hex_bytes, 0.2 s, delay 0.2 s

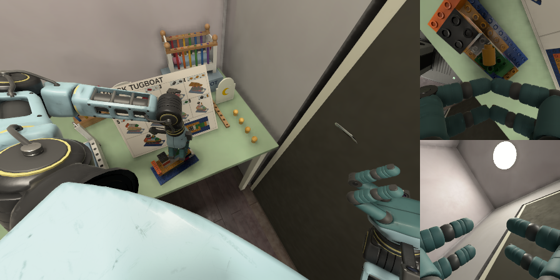R 264 190 68, -37 -85 38, 75 -51 -42, 34, tips 19 -25 109, 19 25 109, -19 25 110, -19 -25 110. L -107 540 299, 0 100 0, 14 0 99, 0, tips 19 7 109, 19 -6 109, -19 -7 109, -19 6 109. Base. Head 29 57. Camera 659, 0 84 54, 100 0 0

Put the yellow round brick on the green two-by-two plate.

800800800800800800B2A800800800800800800800800800800800800800800800800800800FFF800800800800800800800800800800800800800800800800800
